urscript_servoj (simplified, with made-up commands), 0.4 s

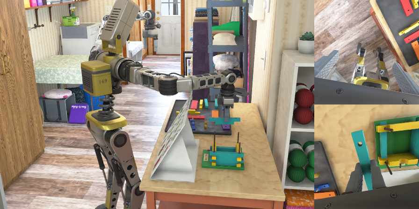R joints 85 94 -83 79 -89 92 23, 320 -612 168, 0 1 -100, -61 -79 -1, 17. L joints 141 33 -110 96 -47 97 -122, 381 133 403, 0 0 -100, 0 -100 0, 110. Torso joints 471. Base. Camera -810 -1699 797, 52 78 -34, 82 -56 -3
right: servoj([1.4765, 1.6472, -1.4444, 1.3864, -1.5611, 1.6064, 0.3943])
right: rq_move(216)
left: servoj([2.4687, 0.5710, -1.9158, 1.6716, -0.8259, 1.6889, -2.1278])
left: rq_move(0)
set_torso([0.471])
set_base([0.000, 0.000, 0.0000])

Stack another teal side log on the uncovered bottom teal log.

right: servoj([1.4542, 1.6868, -1.4321, 1.2422, -1.5626, 1.5990, 0.3221])
right: rq_move(255)
set_base([0.000, 0.000, -0.0003])
